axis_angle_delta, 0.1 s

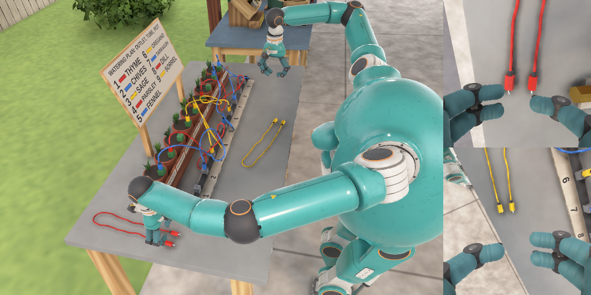R 370 -423 225, 1 1 -100, 94 -35 0, 26, tips 0 -22 129, 12 21 131, -12 21 130. L 601 286 64, -1 -16 -99, -8 -98 16, 26, tips 0 22 130, 12 -21 131, -12 -21 131. Base. Camera 198 842 933, 25 -72 -65, -96 -25 -8

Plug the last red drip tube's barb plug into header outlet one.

right position: 0.0 0.0 0.0; gripper: 2.6; thumb: 0.0 0.0 0.0; index: 0.0 0.0 0.0; middle: 0.0 0.1 0.0
left position: 0.0 0.2 -3.3; rotation: 0.07 0.13 -0.99 1.6; gripper: 2.6; thumb: 0.0 0.0 0.0; index: 0.0 0.0 0.0; middle: 0.0 0.0 0.0
base: 0.0 0.0 0.0
